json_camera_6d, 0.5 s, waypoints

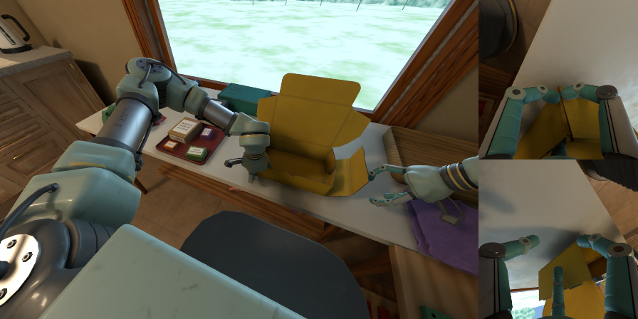R 430 99 496, -33 36 87, -90 -39 -18, 66, tips 0 -41 143, 36 21 144, -36 21 144. L 62 54 625, 10 50 86, -65 -63 43, 7, tips 0 13 132, 5 -3 128, -14 -5 132. Base. Head 23 49. Camera 524, 0 -66 -75
{"right": {"position": [0.430, 0.099, 0.496], "rotation": [-0.270, 0.848, -0.456, -0.904, -0.386, -0.183], "gripper": 0.066, "thumb": [0.000, -0.041, 0.143], "index": [0.036, 0.021, 0.144], "middle": [-0.036, 0.021, 0.144]}, "left": {"position": [0.062, 0.054, 0.625], "rotation": [-0.756, 0.599, -0.264, -0.648, -0.626, 0.434], "gripper": 0.007, "thumb": [0.000, 0.013, 0.132], "index": [0.005, -0.003, 0.128], "middle": [-0.014, -0.005, 0.132]}, "base": [0.000, 0.000, 0.000], "head": [0.401, 0.848]}

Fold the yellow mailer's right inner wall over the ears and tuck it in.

{"right": {"position": [0.397, 0.094, 0.508], "rotation": [-0.273, 0.848, -0.454, -0.901, -0.391, -0.187], "gripper": 0.067, "thumb": [0.000, -0.042, 0.143], "index": [0.036, 0.021, 0.144], "middle": [-0.036, 0.021, 0.144]}, "left": {"position": [0.062, 0.058, 0.629], "rotation": [-0.760, 0.593, -0.267, -0.644, -0.628, 0.437], "gripper": 0.000, "thumb": [0.000, 0.005, 0.127], "index": [0.001, 0.000, 0.125], "middle": [-0.001, 0.000, 0.125]}, "base": [0.000, 0.000, 0.000], "head": [0.400, 0.848]}
